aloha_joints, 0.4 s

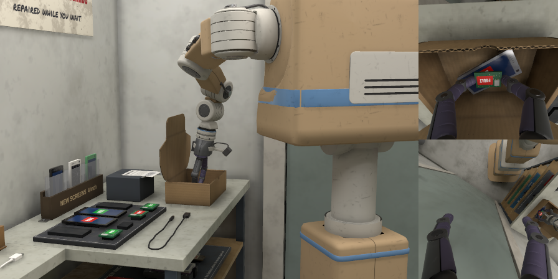R joints 160 17 -129 92 -84 64 55, 334 -238 475, 0 0 -100, 0 100 0, 126, tips 0 -74 146, 0 74 147. L joints 85 4 -123 47 -64 8 108, 503 235 37, 8 15 -98, -86 51 0, 45, tips 0 31 146, 0 -30 146. Torso joints 612. Base. Camera -994 628 398, 95 -27 -14, -28 -96 0
[1.480, 0.069, -2.153, 0.826, -1.112, 0.143, 1.890, 0.35, 0.000, 0.031, 0.146, 0.000, -0.030, 0.146, 2.791, 0.293, -2.250, 1.612, -1.465, 1.110, 0.954, 1.00, 0.000, -0.074, 0.146, 0.000, 0.074, 0.147, 0.612, 0.000, 0.000, 0.000]

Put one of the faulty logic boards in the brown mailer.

[1.464, 0.063, -2.158, 0.808, -1.100, 0.140, 1.885, 0.25, 0.000, 0.030, 0.145, 0.000, -0.029, 0.146, 2.790, 0.293, -2.251, 1.611, -1.464, 1.110, 0.953, 1.00, 0.000, -0.074, 0.146, 0.000, 0.074, 0.147, 0.612, 0.000, 0.000, 0.000]
